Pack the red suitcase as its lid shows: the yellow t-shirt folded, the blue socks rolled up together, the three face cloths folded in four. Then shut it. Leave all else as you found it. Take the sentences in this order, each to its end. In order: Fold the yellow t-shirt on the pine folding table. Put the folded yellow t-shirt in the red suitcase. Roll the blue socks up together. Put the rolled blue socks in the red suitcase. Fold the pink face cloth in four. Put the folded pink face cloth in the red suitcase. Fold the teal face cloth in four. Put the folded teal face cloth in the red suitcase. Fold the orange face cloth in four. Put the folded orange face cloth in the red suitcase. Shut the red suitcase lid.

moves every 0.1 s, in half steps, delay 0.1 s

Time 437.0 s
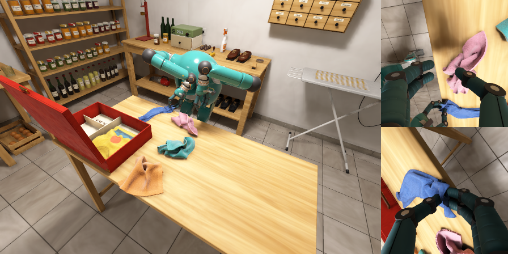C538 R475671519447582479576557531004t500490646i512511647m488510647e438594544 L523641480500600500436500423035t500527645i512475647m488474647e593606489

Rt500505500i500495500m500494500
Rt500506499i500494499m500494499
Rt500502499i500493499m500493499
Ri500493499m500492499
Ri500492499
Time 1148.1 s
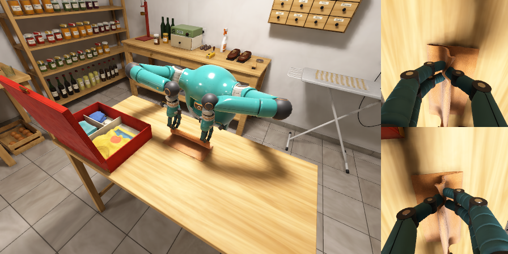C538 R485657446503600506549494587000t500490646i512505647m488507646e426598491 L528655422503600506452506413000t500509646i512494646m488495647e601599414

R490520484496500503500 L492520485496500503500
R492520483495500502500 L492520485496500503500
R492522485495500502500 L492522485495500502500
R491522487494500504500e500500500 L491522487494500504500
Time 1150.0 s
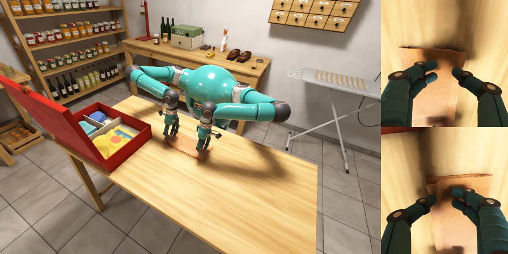C538 R481666439496600493549508587030t500475645i512522646m488523646e426601490 L524665415496600494452493413030t500524645i512477646m488477646e600602413

R497500496 L497498496496500503500
R498500495497500501500 L495498496496500503500
R497500492496500503500 L496500494496500503500
R497500492495500502500 L497500492496500503500
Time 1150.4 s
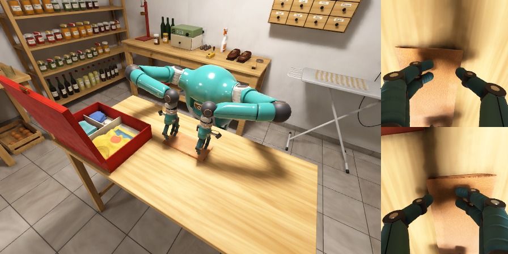C538 R480666437495599490549511587037t500472645i512526646m488526647e426601490 L523664414494599490452489413037t500527645i512474646m488474647e601602413

R495500491495500502500 L495500491496500503500
R493500490496500503500 L493500490495500502500
R493498490496500503500 L493500490
R496498494 L497500492497500501500
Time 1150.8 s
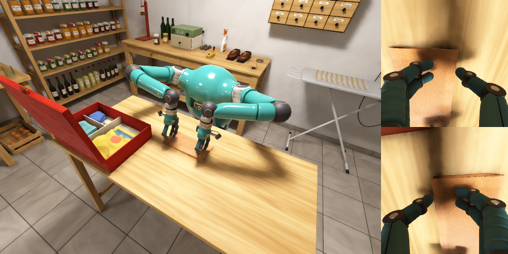C538 R479666435493599487548515586037t500472645i512526646m488526647e426601490 L522664412493599487452485414037t500527645i512474646m488474647e600602413

hold
hold
hold
R496498494503500499500 L496496494503500499500
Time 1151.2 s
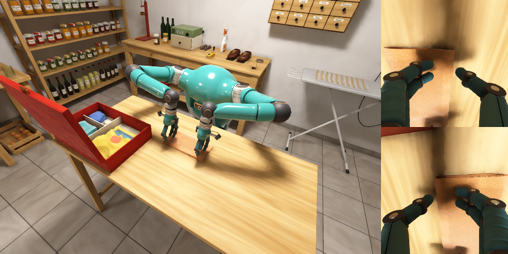C538 R479666435493599486548516586037t500472645i512526646m488526647e426600490 L522664411492599487452485414037t500527645i512474646m488474647e601602413

R492494488 L492492488
R493488486505500498500 L491488487504500497500
R496482489506500496500 L493482492506500496500
R498478495506500496500 L497478496506500496500
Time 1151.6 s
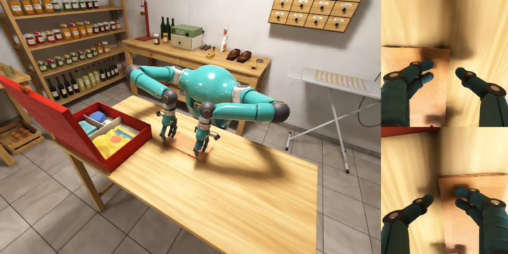C538 R478664432494599489549512587037t500472645i512526646m488526647e427601489 L520662409494599489452488413037t500527645i512474646m488474647e599602412

R500476500505500498500 L501476498505500498500
R502472501505500498500 L502474501506500496500e496482505
R501470503504500497500 L501472503e496482505
R503474504504500497500 L501474503504500497500
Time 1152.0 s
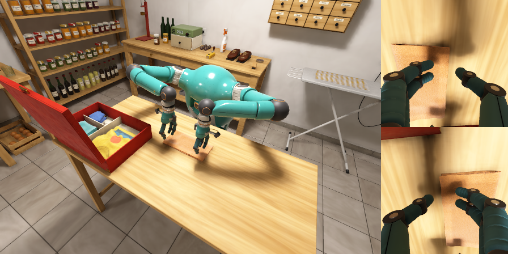C538 R478659432496600494549508587037t500472645i512526646m488526647e428599489 L521657409496600494452493413037t500527645i512474646m488474647e598599413

R501482503504500497500 L501480503
R502490501 L500490500503500499500
L500498500
hold
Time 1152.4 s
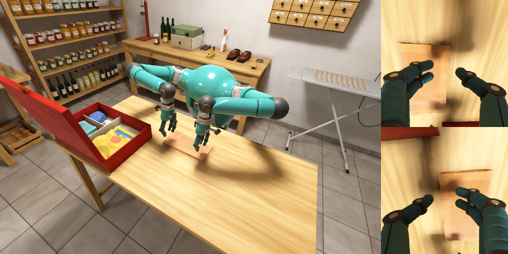C538 R478655433497600495549506587037t500473645i512526646m488526647e428598489 L521653409497600496452495413037t500527645i512474646m488474647e597598413

hold
R501500507501508498500 L494498504500508500500
R503500512501516498500 L486498507501516498500
R503500517502526496500e496490509 L477496511503524499500
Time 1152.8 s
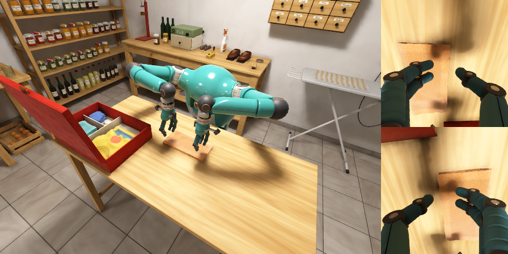C538 R478655434498600496552505585037t500473645i512526646m488526647e428598490 L520653410497600496448495415037t500527645i512474646m488474647e597598413

R504500520502532496500 L472496513504530500500
R506500520500532496500 L471496515504532500500
R506502520500532496500 L471498515504530497500
R506502520503532495500 L471498515504530497500
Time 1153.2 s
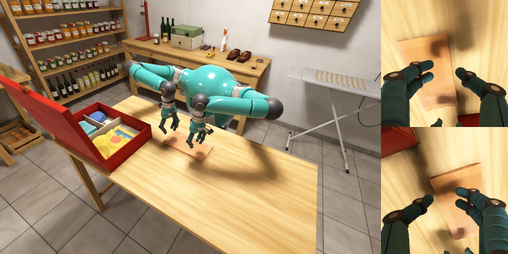C538 R479655438500600496570503571037t500473645i512526646m488526647e426596492 L514653413498600499431498428037t500527645i512474646m488474647e591598412

R504500520503534495500 L470498517503532499500
R504500520502534496500 L470498517504532500500
R505500518500532496500 L470500517504530500500
R505502518501532494500e494490513 L470500517503530499500
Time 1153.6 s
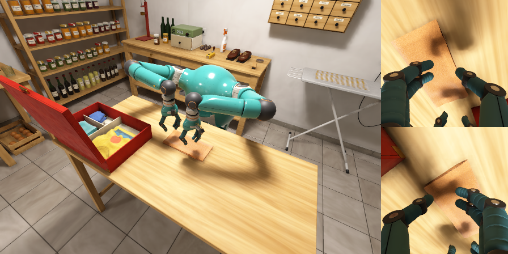C538 R481655443503600497587499549037t500473645i512526646m488526647e424595495 L507652417499600503415501448037t500527645i512474646m488474647e582599411

R505502518503532495500 L470500517503532499500
R504500515502534496500 L467498518503532499500
R505500513500532496500 L469500519505532498500e461498504
R505502513500532496500 L468502521504532497500
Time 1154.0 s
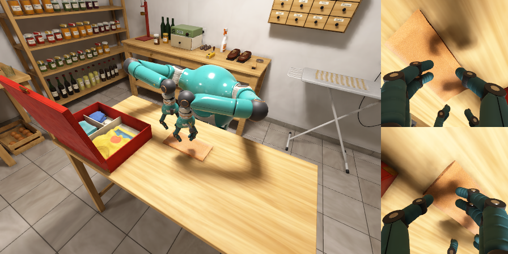C538 R482656446505600496596496529037t500473645i512526646m488526647e423594497 L501652420501600505406503467037t500527645i512474646m488474647e576600411

R505504513500532496500 L467504520501532498500
R505506513499530497500 L467506520501532498500
R505508513499530497500 L468508521502532496500
R503510512499530497500 L468510522502532496500
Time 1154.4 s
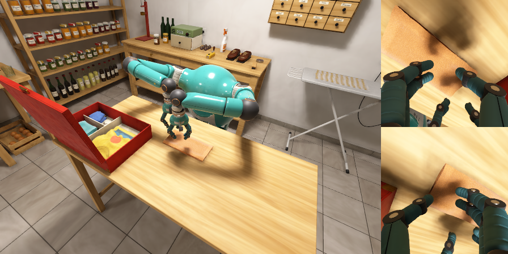C538 R483657449507600494600494507037t500473645i512526646m488526647e422593499 L494653425505600506401506491037t500527645i512474646m488474647e566600412

R503512512499530497500 L466514522500532496500
R504512511496530498500e498492508 L466516522500532496500
R505514509497530496500e498492508 L468518522502534496500
R504516511499530497500 L467520524502534496500
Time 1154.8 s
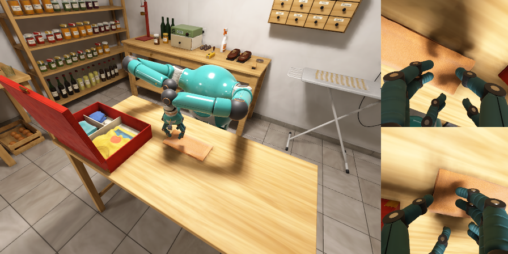C538 R484659451507599491598492484037t500473645i512526646m488526647e421592501 L487656429510599505402509515037t500527645i512474646m488474647e556602415

R504516511499530497500 L465522523501532498500
R505516509497530496500 L465522523501532498500
R503518508497530496500 L467522524502532496500
R502516505498524499500 L471518520500526496500
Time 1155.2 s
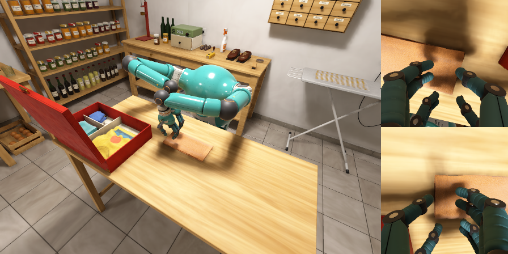C538 R485663453507599488592489462037t500473645i512526646m488526647e420592502 L480661434513599503409511539037t500527645i512474646m488474647e546605418

R503510504500516500500 L478514514499518497500
R502506501500510500500 L489508508500510500500
R500502500
hold
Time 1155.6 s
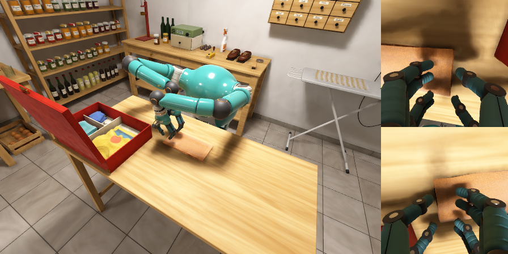C538 R485665454506599487587488452037t500473645i512526646m488526647e420592501 L476663437516599501414513550037t500527645i512474646m488474647e540607421

hold
R500504500 L498504499
R498510499 L499510497501500503500
R496518498 L499516497
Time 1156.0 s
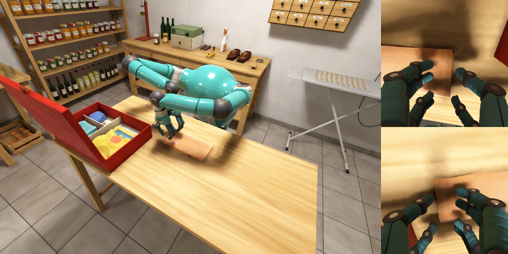C538 R485665454506599487587488452037t500473645i512526646m488526647e420592501 L476664437515599501414512549037t500527645i512474646m488474647e540607421

R496520498501498503500 L499518497501500503500
R496520498 L499520497
R496520498 L499518497501498503500
R498516499 L499514497
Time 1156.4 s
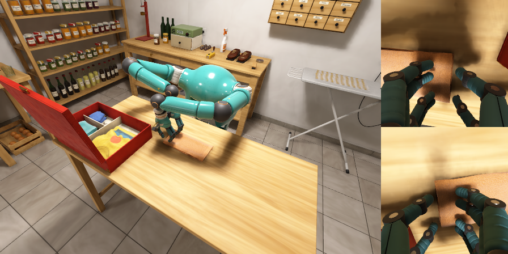C538 R484669453505599487588490453037t500473645i512526646m488526647e420594500 L476668436513599502414511549037t500527645i512474646m488474647e541610420

R498512499502500501500 L499510497
Re504498497 L498506499
hold
R500500500 L500500500
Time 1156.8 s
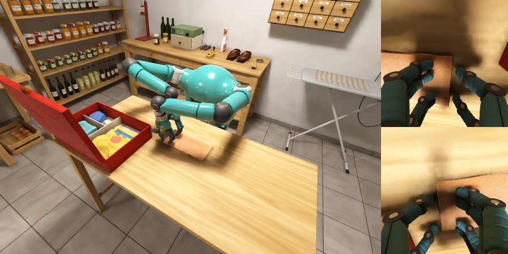C538 R484672453505599488588490453037t500473645i512526646m488526647e420595499 L475670436513599502413510549037t500527645i512474646m488474647e541611419

hold
L500500500502500501500
R500502500 L500502500
R500504500 L500506500
R500504500 L500506500
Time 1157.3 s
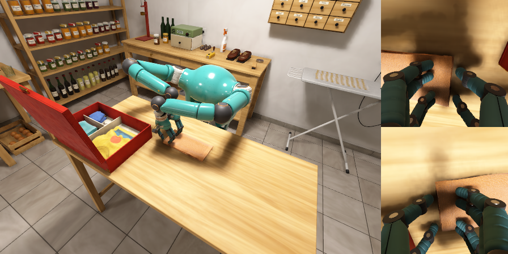C538 R484672453505599488588490453037t500473645i512526646m488526647e420595499 L475670436512599503413509549037t500527645i512474646m488474647e541612419

R500504500 L502506501
R501504498 L502506501
R501504498
R500504500i500500501 L500504500i500500501
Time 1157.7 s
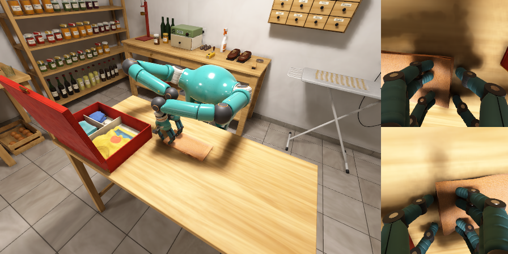C538 R484672453505599488588490453036t500473645i512526646m488526647e420596499 L475671436512599503413509549037t500527645i512474646m488474646e541612419

Ri500500501 L500504500
hold
R500504500 L500506500m500501500
hold
L500504500500500500500
hold
Rm500500499
Rt500504500i500496500m500495499 Lt500496500i500504500m500504500
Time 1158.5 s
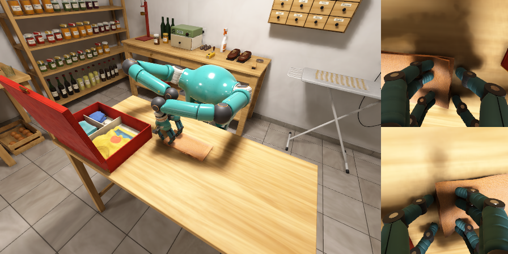C538 R484673453505599488588490453036t500473645i512526647m488526647e420596499 L475671436512599502413510549036t500527645i512474647m488474646e541612419

R501504498498500499500i500495500m500495500 L503506499499500497500t500495500i500505500m500505500
R504504497497500496500t500504500i500495500 L505506498498500495500t500495500i500505500
R504504497498500495500t500504500i500495500m500496500 L504504497498500495500t500495500i500505500m500505500
R504504497498500495500t500504500i500495500m500495500 L504504497498500495500t500495500i500505500m500505500
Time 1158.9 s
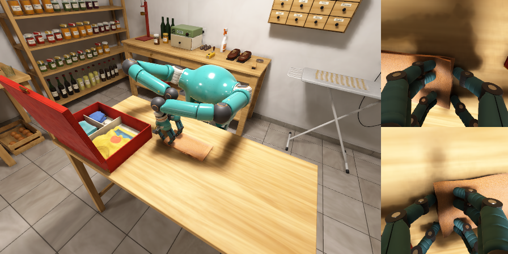C538 R485673453507599486587487453028t500477645i512522646m488521646e420596499 L476671436515599501414512549028t500522645i512478646m488478646e541612419

R504504497498500495500t500504500i500495500 L506504496497502496500t500495500i500505500m500505500
R504504497497500496500t500504500i500495500m500496500 L506504496497502496500t500495500i500505500m500505500
R504504497496500494500t500504500i500495500m500495500 L506502496498500495500t500495500i500505500m500505500
R504502497496498494500t500504500i500495500 L504502497497500492500t500495500i500504500m500505500
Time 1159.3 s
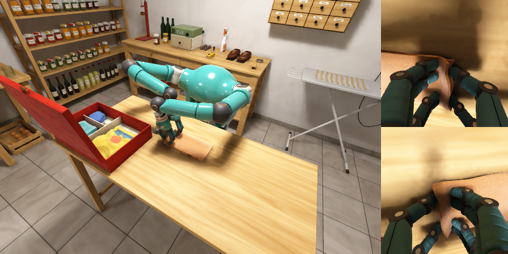C538 R486673452510598484587483454018t500481645i512517646m488517646e419597500 L477671435518598499414516549016t500516645i512483646m488483647e540611420

R504504497495498491500t500504500i500496500m500496500 L504504497495500491500t500495500i500504500m500505500
R504504497493500490500t500504500i500495500m500495500 L504504497493502490500t500495500i500504500m500505500
R504502497492500488500t500504500i500496500m500496500 L504502497492502488500t500495500m500505500
R504502497493498486500i500495500m500495500 L504504495493502486500t500495500i500504501m500506500
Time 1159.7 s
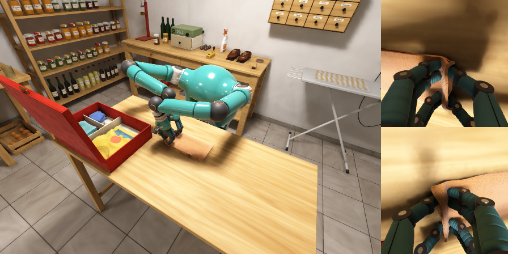C538 R487672451518596480586474455007t500487645i512511646m488511646e416599503 L478671434526597494416525549006t500511646i512487646m488488647e536611422

Rt500504500i500496500m500495500 L504504497496500489500t500496499i500504500m500506499
R500504500497500496500t500504500i500495500m500495500 Lt500499499i500506500m500507499
Rt500505500i500494500m500494500 Li500507499m500508499
Rt500500499m500493499 L503504499i500507499m500508499
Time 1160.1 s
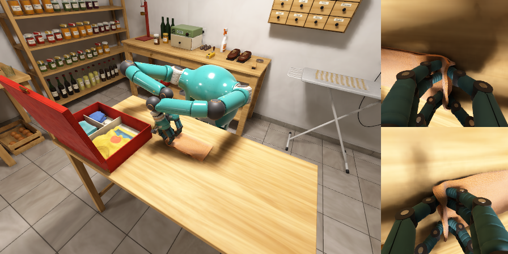C538 R487672451522595478585470456004t500488646i512509648m488509648e414601505 L479671434530595493418529548005t500512646i512489648m488491648e534610424

Rt500500499i500498499m500492499 Lt500494498i500505498m500506497
R500504500t500507497i500494497m500493497 L500504500t500482492i500513494m500514493
Rt500518493i500487494m500487493 Lt500473486i500520490m500521489
Rt500527487i500480490m500480489 Lt500471483i500523488m500523487
Rt500528484i500477488m500477487
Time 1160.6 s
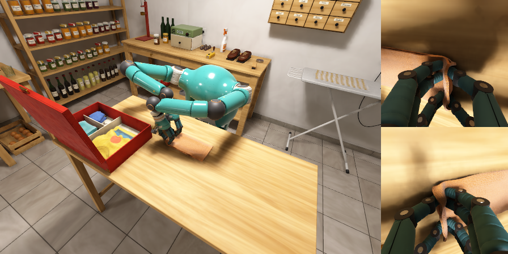C538 R487672451523595478585470456002t500488646i512508647m488507648e414601505 L479671434530595493418530548003t500511646i512491647m488492648e534610424

hold
R500502500502500501500
R500498500504500502500 L500496500501500503500
R501492498505500504500 L503492499503500504500
R504486497504500506500 L503486499504500506500
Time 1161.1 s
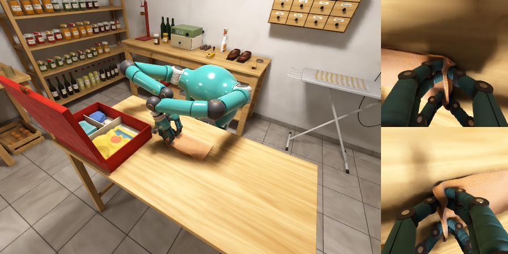C538 R487672451522595479585470456000t500489645i512507647m488507647e414601505 L479671434529595493418529549002t500511646i512491647m488493647e535610424

R504482497505502509500i500479489 L504482500504500506500
R504482497505502509500 L505480498503498508500
R506482496505500509500 L505482498505498509500
R508484497505500509500 L508482497505500509500
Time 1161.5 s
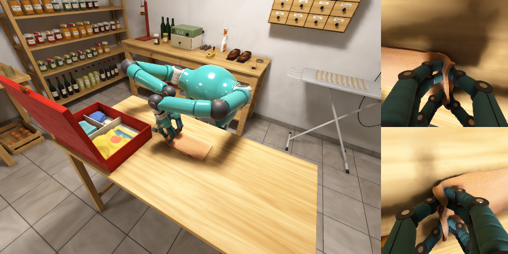C538 R488669451517597482586477454000t500489645i512506647m488506647e417598502 L480667434525597495416524549002t500511646i512491647m488493647e538609422

R509484495505500509500 L508484497506500507500
R510484493505502509500 L509484495506498507500i500522489
R511484494505502509500 L511486494505498509500
R514484493506500507500 L512486492505500509500
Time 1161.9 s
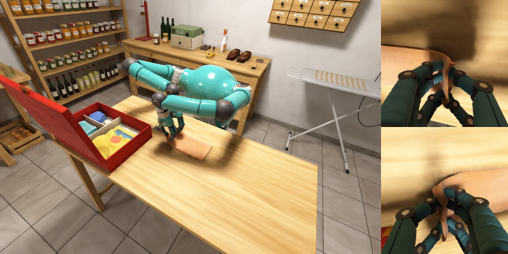C538 R489665450510598485587484453000t500489645i512506646m488506647e422594498 L481664434519598499415517549002t500511646i512491647m488493647e543607419

R514486493506500507500 L513486491505500509500
R511490494504500506500 L511488492504500506500
R509494495502500505500 L509492495505500504500
hold
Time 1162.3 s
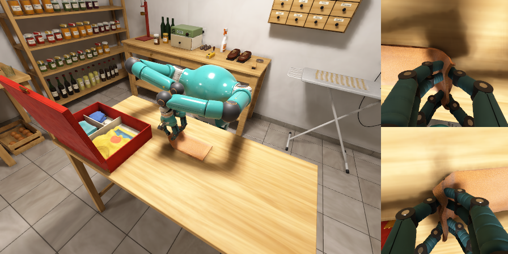C538 R492662448504599489588491453000t500489645i512506646m488506647e427591493 L484660432513599502414510550002t500511646i512491647m488493647e550607416

hold
hold
hold
R506492496501502503500 L506494496501498503500
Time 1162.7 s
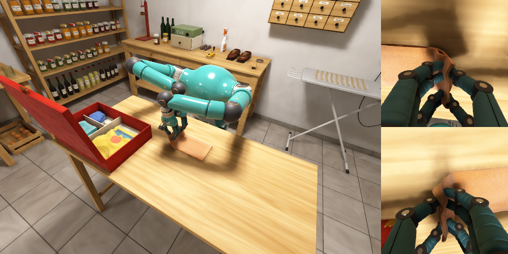C538 R492662448504599489588491453000t500489645i512506646m488506647e428591493 L484660432512599504414509550002t500511646i512491647m488493647e550607416

R512486492502502505500 L512488492502498505500
R520480490505500509500 L520482490503498508500
R523478489505500509500e541478477 L524480487505500509500
R526480486504502511500 L525480485506500511500
